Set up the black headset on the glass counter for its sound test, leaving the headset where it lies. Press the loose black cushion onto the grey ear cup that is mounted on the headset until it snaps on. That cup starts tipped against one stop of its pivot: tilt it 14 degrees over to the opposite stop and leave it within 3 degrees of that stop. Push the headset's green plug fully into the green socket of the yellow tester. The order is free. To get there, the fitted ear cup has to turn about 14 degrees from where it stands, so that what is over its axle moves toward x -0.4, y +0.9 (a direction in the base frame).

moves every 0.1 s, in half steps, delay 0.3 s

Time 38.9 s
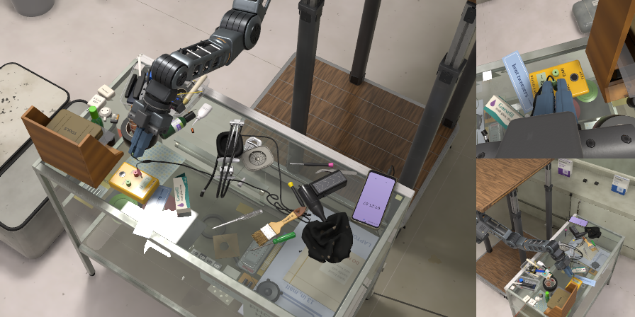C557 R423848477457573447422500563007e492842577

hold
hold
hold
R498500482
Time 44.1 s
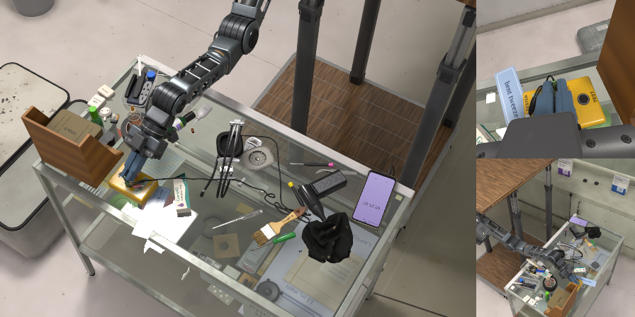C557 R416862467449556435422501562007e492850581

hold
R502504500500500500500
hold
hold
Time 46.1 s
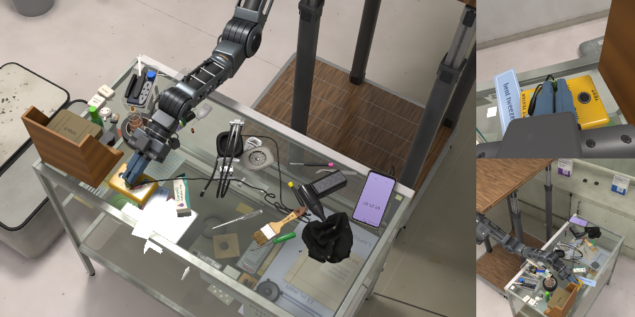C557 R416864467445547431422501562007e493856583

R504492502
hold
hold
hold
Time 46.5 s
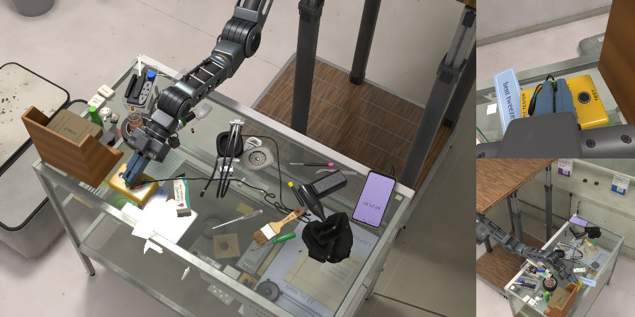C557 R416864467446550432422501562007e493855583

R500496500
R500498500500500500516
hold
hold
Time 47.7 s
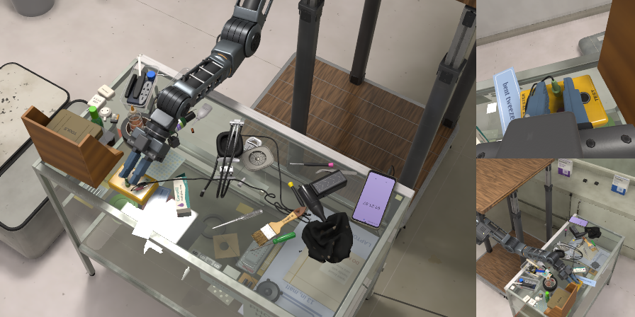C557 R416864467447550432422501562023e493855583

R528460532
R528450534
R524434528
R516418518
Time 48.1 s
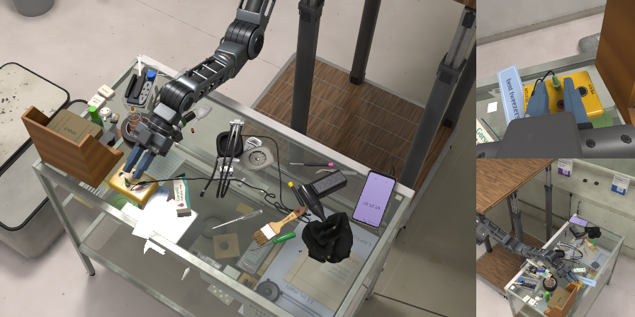C557 R420859472447550432422501562023e496860584

R512412512
R510418510
R508436508
R504456506
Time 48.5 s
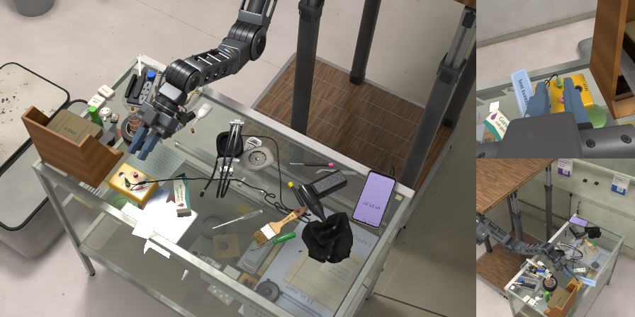C557 R423844477447550432422501562023e496859583

R504476504
hold
R502496500
hold
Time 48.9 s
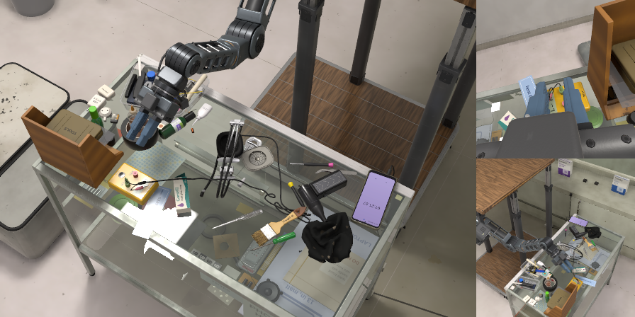C557 R424834478447550432422501562023e495855581

hold
hold
hold
hold
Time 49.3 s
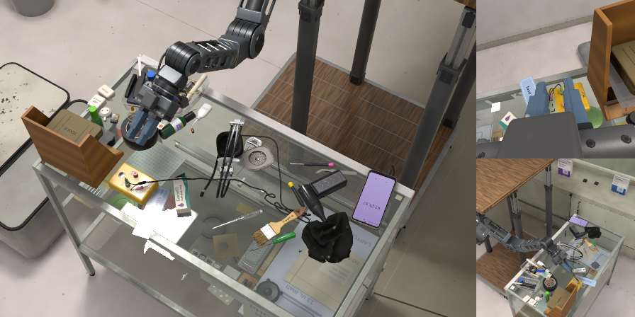C557 R424834478447550432422501562023e495855581

hold
hold
hold
hold
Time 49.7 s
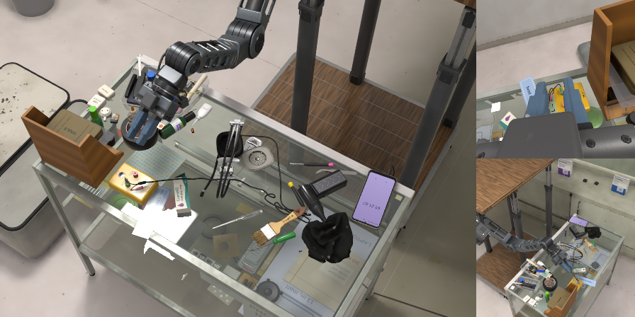C557 R424834478447550432422501562023e495855581

hold
hold
hold
hold
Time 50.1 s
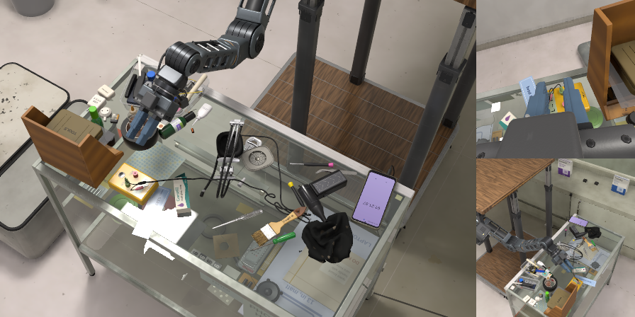C557 R424834478447550432422501562023e495855581

hold
hold
hold
hold
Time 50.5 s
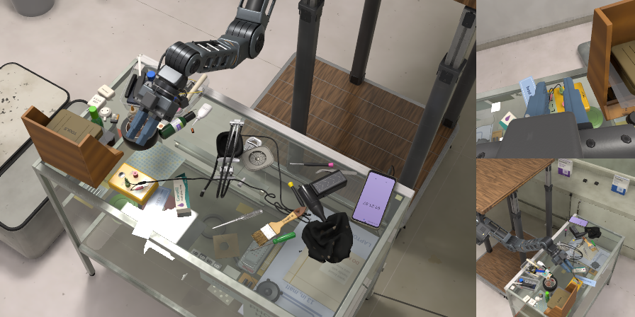C557 R424834478447550432422501562023e495855581

done
